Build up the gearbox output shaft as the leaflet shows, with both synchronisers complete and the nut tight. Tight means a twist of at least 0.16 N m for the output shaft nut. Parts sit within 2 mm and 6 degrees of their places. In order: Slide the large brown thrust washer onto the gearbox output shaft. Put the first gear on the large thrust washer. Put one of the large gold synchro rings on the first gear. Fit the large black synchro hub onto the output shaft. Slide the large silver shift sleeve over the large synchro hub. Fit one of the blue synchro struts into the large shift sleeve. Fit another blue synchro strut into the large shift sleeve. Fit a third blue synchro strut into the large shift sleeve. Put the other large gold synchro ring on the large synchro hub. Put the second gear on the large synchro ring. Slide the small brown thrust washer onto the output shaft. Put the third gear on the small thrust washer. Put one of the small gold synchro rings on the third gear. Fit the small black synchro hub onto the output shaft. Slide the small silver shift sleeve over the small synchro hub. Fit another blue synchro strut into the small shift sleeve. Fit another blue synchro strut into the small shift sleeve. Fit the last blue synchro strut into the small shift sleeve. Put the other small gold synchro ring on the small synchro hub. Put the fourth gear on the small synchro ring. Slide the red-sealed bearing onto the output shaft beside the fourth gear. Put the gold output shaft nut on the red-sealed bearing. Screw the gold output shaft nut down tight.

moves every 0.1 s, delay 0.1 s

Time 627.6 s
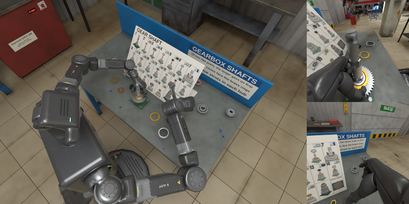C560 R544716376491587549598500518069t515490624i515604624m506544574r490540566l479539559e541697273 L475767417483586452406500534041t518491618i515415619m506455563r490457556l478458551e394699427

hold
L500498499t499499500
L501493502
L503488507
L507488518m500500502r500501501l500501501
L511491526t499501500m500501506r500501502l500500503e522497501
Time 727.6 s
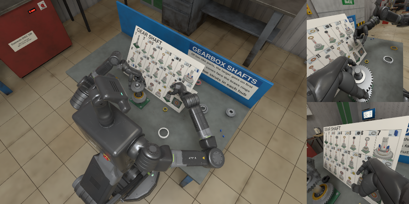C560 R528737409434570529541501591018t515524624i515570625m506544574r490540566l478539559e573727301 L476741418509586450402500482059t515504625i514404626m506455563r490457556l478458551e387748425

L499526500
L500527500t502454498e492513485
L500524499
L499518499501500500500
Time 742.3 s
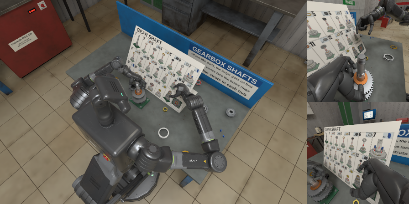C560 R534733401435571527538500592047t515505624i515589626m506544574r490540566l478539559e575722291 L475752422510582443402500483032t516486609i516421610m506457575r490460566l479461559e379745423

R546487467498496495500i500508500 L489503539501499500500t499505507i499494508
R553490472498495495500 L484512536503498501500t500507511i500495510
R558495479498495495500 L479522533504498501500t500506509i500494509
R559503486498495495500 L476528529504498501500
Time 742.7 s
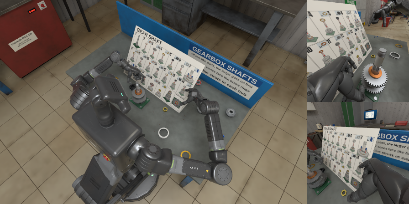C560 R554729389439576522533500594063t515494624i515600625m506544574r490540566l478539559e576717280 L469755437510583445402500481041t515492618i515415619m506457574r490460566l479461559e377743424

R557514493498495495500 L477528527504497501500t500501501
R552526500499495495500 L480525523504497501500
R543539506499495495500 L485519517504498501500
R535548511498495494500e499513523 L489513512
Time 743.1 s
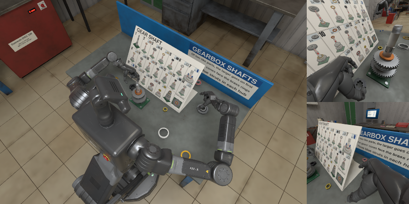C560 R576737387442580516527500596063t515494624i515600625m506544574r490540566l478539559e576720285 L461766448511586450403500478043t516493620i515413621m506457574r490460566l479461559e373743421

R528552514498495494500e498513526 L493507507
R525551515499496494500
R522547513499497495500
R517539510499497496500
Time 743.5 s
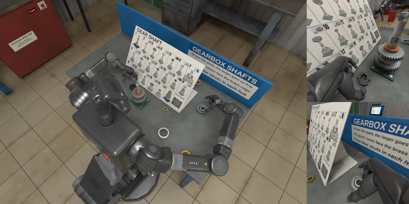C560 R588757393447584511520500598063t515494624i515600625m506544574r490540566l478539559e574725297 L458769450511586451403499477043t515493620i515413621m506457574r490460566l479461559e372743420

R513530508500498497500
R509520505500499497500
R506511502
R502504501
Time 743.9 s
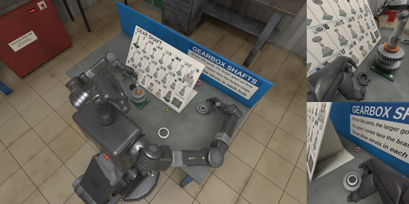C560 R593769396450586509517500598063t515494624i515600625m506544574r490540566l478539559e573728303 L458769450511586451403499477043t515493620i515413621m506457574r490460566l479461559e372743420

R501500500
hold
hold
R496503502
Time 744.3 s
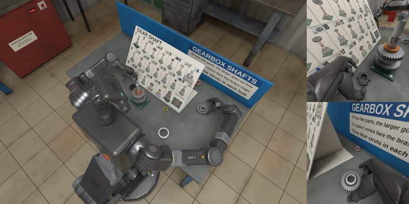C560 R594770396451586509517500598063t515494624i515600625m506544574r490540566l478539559e573728304 L458769450511586451403499477043t515493620i515413621m506457574r490460566l479461559e372743420

R492508504
R488515506
R488518507
R491517505
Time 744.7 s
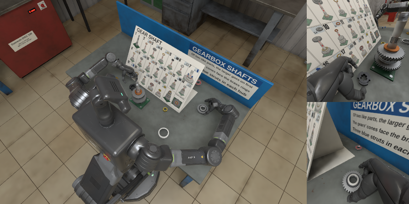C560 R590775399450586509517500598063t515494624i515600625m506544574r490540566l478539559e571731304 L458769450511586451403499477043t515493620i515413621m506457574r490460566l479461559e372743420

R496514502
R499509500
R500507499
hold
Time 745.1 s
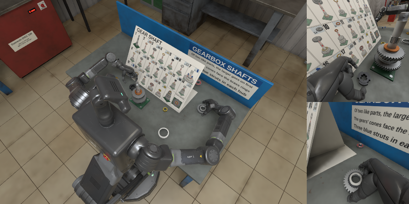C560 R589780400451586509518500598063t515494624i515600625m506544574r490540566l478539559e570733305 L458769450511586451403499477043t515493620i515413621m506457574r490460566l479461559e372743420

hold
R499499499
Rt500506500i500496500
Rt500511500i500491500
Rt500511500i500490500
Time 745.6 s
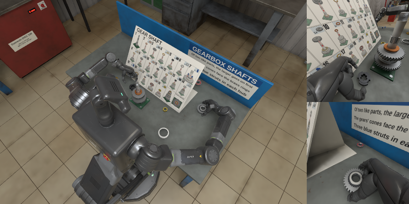C560 R589781399451586509518500598055t515500625i515595626m506544574r490540566l478539559e570733305 L458769450511586451403499477043t515493620i515413621m506457574r490460566l479461559e372743420

Rt500501500i500499500
Rt501511501i501490502m500500498r500500498l501500499
Rt501525500i501476501m500500497r500500497l501500497
Rt502535497i502466498m500500497
Rm500500497r500500497l501500498
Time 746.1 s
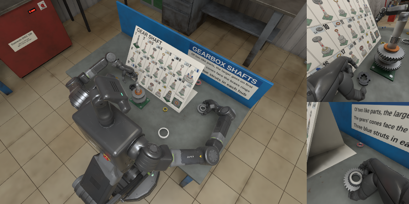C560 R589781399451586509518500598050t515503625i515591627m506544572r490540564l479539557e570733305 L458769450511586451403499477043t515493620i515413621m506457574r490460566l479461559e372743420

Rt502535496i502466496m500500497r500500497l501501498
Rm500500497l501501498
Rm500500497r500500497l500500498
Rm500500497l500500498
Rm500500497r500501497l500500498
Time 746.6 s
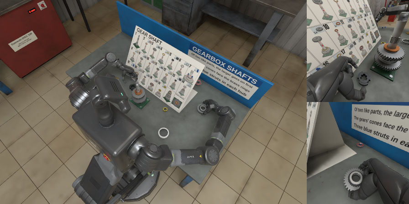C560 R589781399451586509518500598049t515503625i515591626m506544566r490540559l479540553e570733305 L458769450511586451403499477043t515493620i515413621m506457574r490460566l479461559e372743420

R500498499
R500496499m500501497r500501498l500501498
R500493499
R499488499
R498481499i503466497r500501499
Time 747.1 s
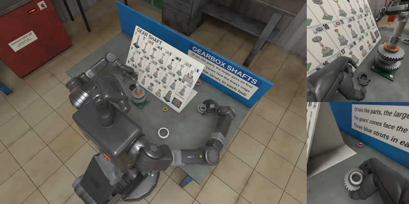C560 R589779399451587509517500598050t514503625i514591626m506545563r490541557l478541551e570733305 L458769450511586451403499477043t515493620i515413621m506457574r490460566l479461559e372743420

R495472496
R491463492e508486483
R484454486r499502499l500501500e509482474
R478449482e508481471
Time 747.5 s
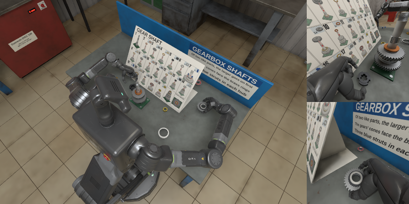C560 R585766397451587509518500598050t513504625i515591626m506545563r490542556l478541551e573728298 L458769450511586451403499477043t515493620i515413621m506457574r490460566l479461559e372743420

R475445480e507480471
R474443480e506479473
R472443481e505479477
R469444483e504480481
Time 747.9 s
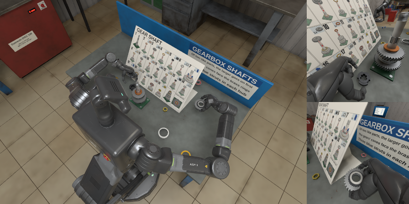C560 R575745389451587509518500598050t513504625i515591626m506545563r490543556l478542551e576720287 L458769450511586451403499477043t515493620i515413621m506457574r490460566l479461559e372743420

R464447486e503482487
R459451491e503484494
R452456498t505534496e503487503
R447464504e504490512
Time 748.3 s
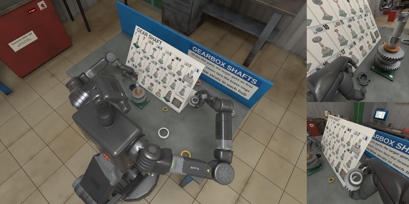C560 R559726385451587509518500598050t513503625i515591626m506545563r490543556l478542551e577713283 L458769450511586451403499477043t515493620i515413621m506457574r490460566l479461559e372743420

R443473512e504494522
R442482517e504496531
R442488522e502499539
R441494525e500500545
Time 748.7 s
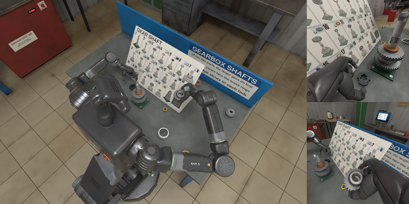C560 R536718391451587509518500598050t515503625i515591626m506545563r490543556l478542551e578711295 L458769450511586451403499477043t515493620i515413621m506457574r490460566l479461559e372743420

R441496527e497500550
R442497526e493499553
R443497526e489498555
R443498526e485497556
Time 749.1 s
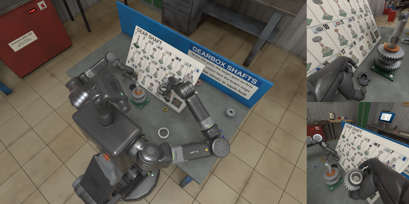C560 R512718401451587509517500598050t515503625i515591626m506545563r490543556l478542551e575711316 L458769451511586451403499477043t515493620i515413621m506457574r490460566l479461559e372743420

R442498526e481495556
R444497525
R447497523
R452498521
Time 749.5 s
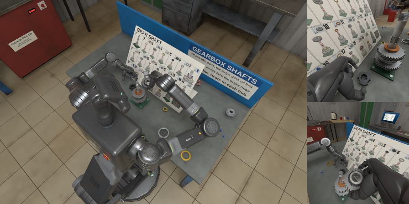C560 R489718412451587508517500598050t515503625i515591626m506545563r490543556l478542551e566709338 L458769451511586451403499477043t515493620i515413621m506457574r490460566l479461559e372743420

R461503516
R473509512
R486513506
R495512501
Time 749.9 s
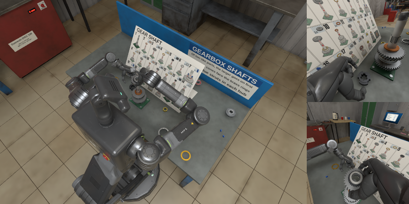C560 R477722418451587509518500598050t515503625i515591626m506545563r490543556l478542551e558710348 L458769451511586451403499477043t515493620i515413621m506457574r490460566l479461559e372743420

R500507498
hold
hold
Rt502534496
